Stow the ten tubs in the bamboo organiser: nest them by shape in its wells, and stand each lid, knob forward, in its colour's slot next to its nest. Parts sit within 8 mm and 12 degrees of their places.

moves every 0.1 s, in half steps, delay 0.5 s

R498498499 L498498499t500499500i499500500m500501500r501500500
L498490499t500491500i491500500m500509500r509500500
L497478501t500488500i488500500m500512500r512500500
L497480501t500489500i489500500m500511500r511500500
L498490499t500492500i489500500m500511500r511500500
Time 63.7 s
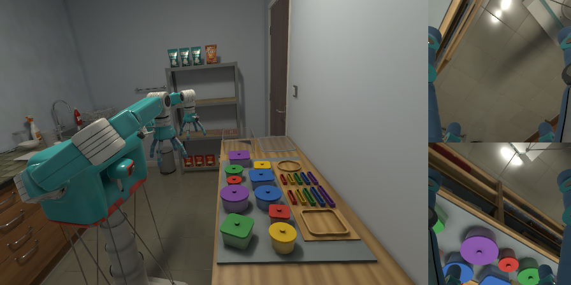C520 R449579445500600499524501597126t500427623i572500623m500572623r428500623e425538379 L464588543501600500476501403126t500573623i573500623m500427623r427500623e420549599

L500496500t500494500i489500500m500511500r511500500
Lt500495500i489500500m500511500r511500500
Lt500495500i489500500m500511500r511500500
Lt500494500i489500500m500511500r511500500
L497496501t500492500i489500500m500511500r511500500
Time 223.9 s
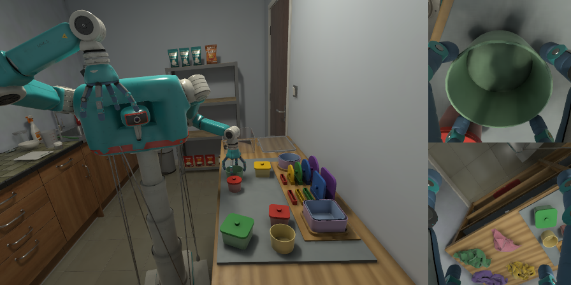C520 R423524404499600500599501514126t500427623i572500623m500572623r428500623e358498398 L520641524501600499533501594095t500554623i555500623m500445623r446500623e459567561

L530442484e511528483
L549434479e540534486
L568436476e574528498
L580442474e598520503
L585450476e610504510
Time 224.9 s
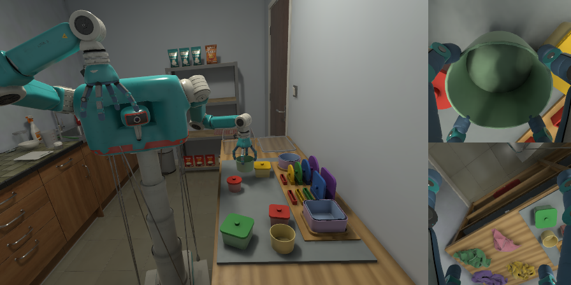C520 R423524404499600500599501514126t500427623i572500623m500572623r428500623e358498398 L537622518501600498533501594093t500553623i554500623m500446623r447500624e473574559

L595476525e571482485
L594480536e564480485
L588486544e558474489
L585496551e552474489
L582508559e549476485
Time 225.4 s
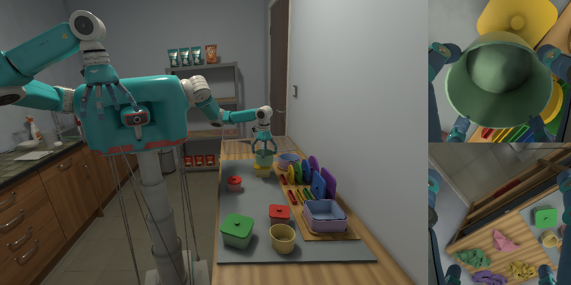C520 R423524403499600500599501514126t500427623i572500623m500572623r428500623e358498398 L564614516501600499533501594093t500553623i554500623m500446623r447500624e501572558

L575516565e543478483
L568522566501498498500
L556526559
L539524548
L519514527
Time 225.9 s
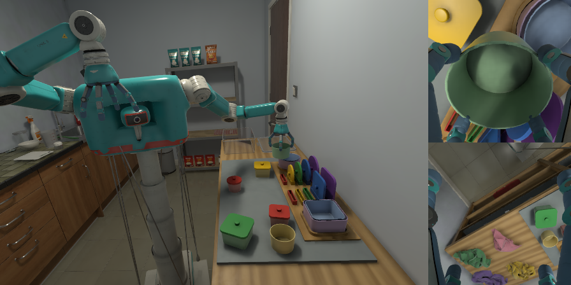C520 R423524403499600500599501514126t500427623i572500623m500572623r428500623e358498398 L589612527501600498533501594093t500553623i554500623m500446623r447500624e519566554

hold
L499498502
hold
L499500502
L499510502
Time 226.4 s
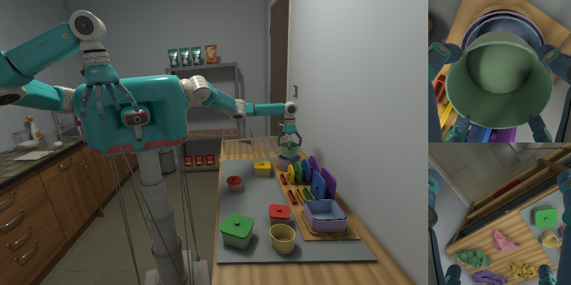C520 R424524403499600500599501514126t500427623i572500623m500572623r428500623e358498398 L604618542502600498532501595093t500553623i554500623m500446623r447500624e530560549

L499522502501500503500
L502542501
L503558499
L500556500
L500540500
L500524500
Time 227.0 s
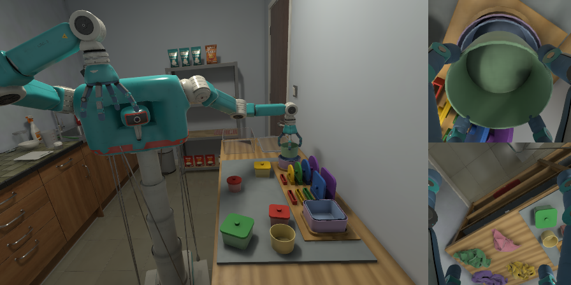C520 R423524404499600500599501514126t500427623i572500623m500572623r428500623e358498398 L605619543502600499532500595093t500553623i554500623m500446623r447500624e531560548

L500512500t500492500i487499500m501513500r512499500
Lt500497500i496500500m500504500r504500500
Lt500501500i501500500m500499500r499500500
Lt500502500i502500500m500498500r498500500
Lt500503500i503500500m500497500r497500500
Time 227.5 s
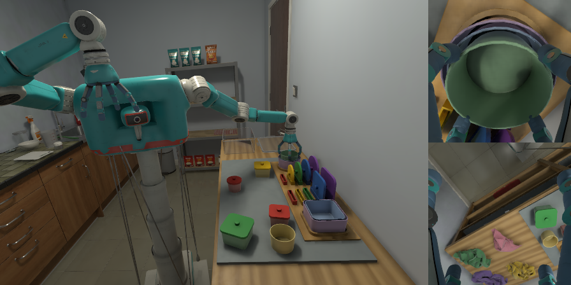C520 R424524403499600500599501514126t500427623i572500623m500572623r428500623e358498398 L605633543501600499532500595093t500553623i554500623m500446623r447500624e533564542

Lt500504500i504500500m500496500r496500500
Lt500505500i505500500m500495500r495500500
Li503500500m500497500
hold
hold
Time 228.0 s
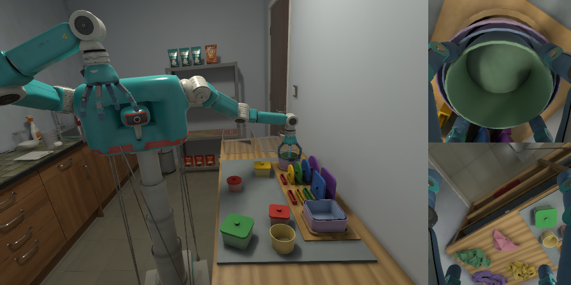C520 R423524404499600500599501514126t500427623i572500623m500572623r428500623e358498398 L605634543501600500532500595098t500555623i556500623m500444623r445500623e533565542

hold
L500494500
L499484502
L499474502
L496466499500502500500
L489462496500504500500t500495500i497500500m500503500r503500500
L471468486500512500500t500487500i489500500m500511500r511500500
